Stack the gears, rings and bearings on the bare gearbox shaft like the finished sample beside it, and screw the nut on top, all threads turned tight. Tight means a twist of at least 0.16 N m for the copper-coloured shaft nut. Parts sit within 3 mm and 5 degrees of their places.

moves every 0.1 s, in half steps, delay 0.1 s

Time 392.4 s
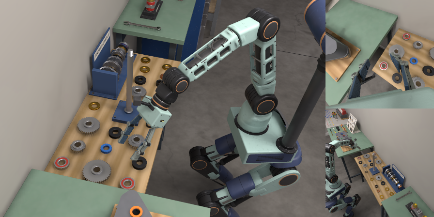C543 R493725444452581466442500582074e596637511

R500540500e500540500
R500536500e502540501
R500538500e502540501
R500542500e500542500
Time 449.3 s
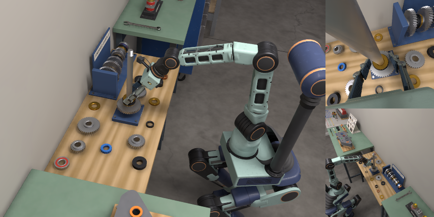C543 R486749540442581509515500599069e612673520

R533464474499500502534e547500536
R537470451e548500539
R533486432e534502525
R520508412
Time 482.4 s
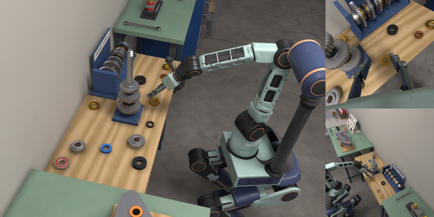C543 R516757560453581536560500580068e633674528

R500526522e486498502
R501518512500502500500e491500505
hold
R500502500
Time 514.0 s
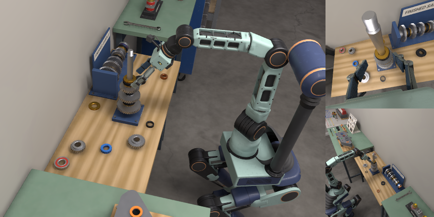C543 R496720534441580509515500599089e623673527

R544550441499498497500
R526562433499494497500
R508568428501490498500
R494570429500484500500
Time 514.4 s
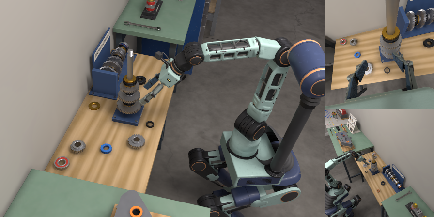C543 R504734519441580507512499599089e632674531

R485570430498480499500
R482572431498478499500
R483568439498482499500
R484564446498484499500
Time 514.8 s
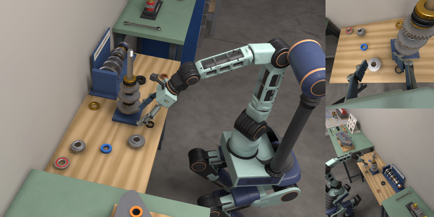C543 R501748506441581499499500600089e627673528

R487556458500488500500
R491546469500492500500
R494536480
R496526489
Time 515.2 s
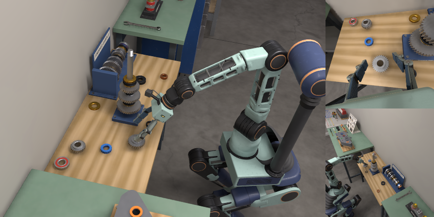C543 R498759497441581495491500600089e620672522

R500514496
hold
hold
R500500500
hold
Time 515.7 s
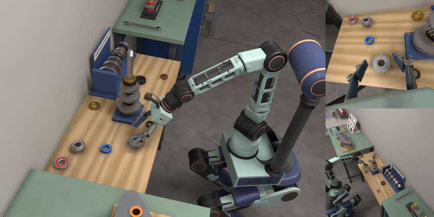C543 R498762496441581495491500600089e618672521

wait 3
R500518500
R498536499
R498542499
R500536500
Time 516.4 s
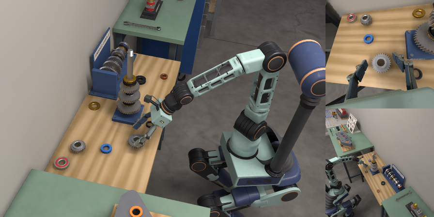C543 R498766496441581494491500600089e616673519

R502526501
R502518501
R500510500
hold
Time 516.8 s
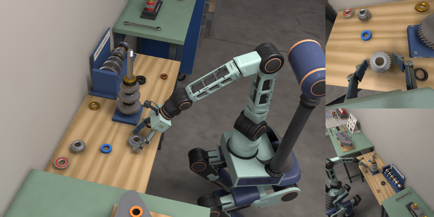C543 R498772496441581495491500600089e614673517

hold
R500500500500500500474
hold
hold
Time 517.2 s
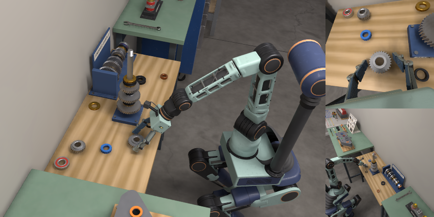C543 R498773496441581495491500600088e614673517

hold
hold
hold
R500498500
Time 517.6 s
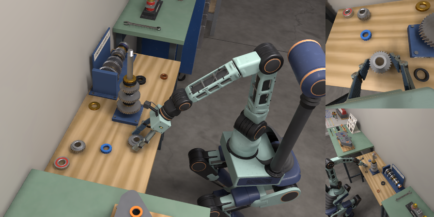C543 R498773496441581495491500600072e614673517

R501488503
R500472504
R499450506499502502500
R499438511e525498532
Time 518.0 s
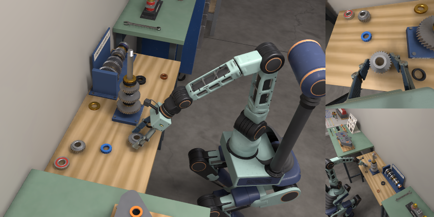C543 R498769497442581495491500600072e615673518

R498416517500504500500
R500406518500504500500
R499398524499506502500
R499394526499508502500
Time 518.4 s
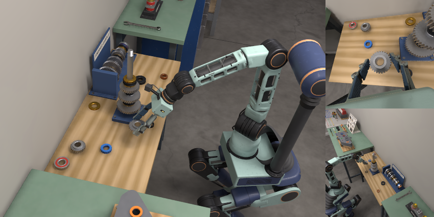C543 R498751501441581496494500600072e620673525

R499394526502508501500
R499392526502508501500
R499394526500508500500
R499394526499508502500
